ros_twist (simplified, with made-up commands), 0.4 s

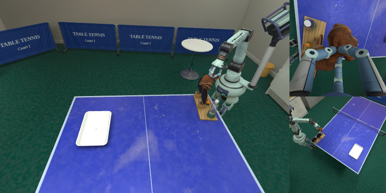R 527 71 440, 36 5 -93, 59 -78 19, 7, tips 0 -12 145, 10 3 143, -9 7 143. Base. Camera 1669 675 1178, -45 -61 -65, -82 57 3

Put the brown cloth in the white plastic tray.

twist: {linear: {x: 0.000, y: 0.000, z: 0.000}, angular: {x: 0.00, y: 0.00, z: 0.00}}
gripper: {position: 0.014}
thumb: {thumb_x: 0.000, thumb_y: 0.000, thumb_z: 0.000}
index: {index_x: 0.000, index_y: 0.000, index_z: 0.000}
middle: {middle_x: 0.000, middle_y: 0.000, middle_z: 0.000}
cmd_vel: {linear: {x: 0.024, y: -0.165}, angular: {z: -0.005}}
